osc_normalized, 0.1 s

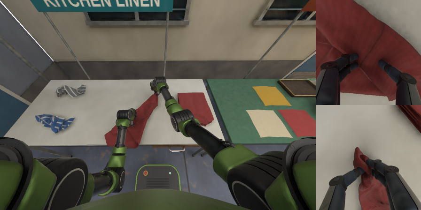R 761 8 887, 16 -14 -98, -67 -74 0, 0, tips 0 -12 143, 12 3 146, -12 3 145. L 514 210 804, 1 3 -100, 97 -26 0, 45, tips 0 31 146, 12 -31 147, -12 -30 147. Base. Head 0 55. Camera 106 1 1632, 57 0 -82, 0 -100 0

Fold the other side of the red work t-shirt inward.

[0.000, 0.000, 0.000, 0.000, 0.000, 0.000, 1.00, 0.000, 0.000, 0.000, 0.000, 0.000, 0.000, 0.000, 0.000, 0.000, 0.000, 0.000, 0.000, 0.000, 0.000, 0.000, 0.29, 0.000, 0.000, 0.000, 0.000, 0.000, 0.000, 0.000, 0.000, 0.000, 0.000, 0.000, 0.000, 0.000, 0.000]
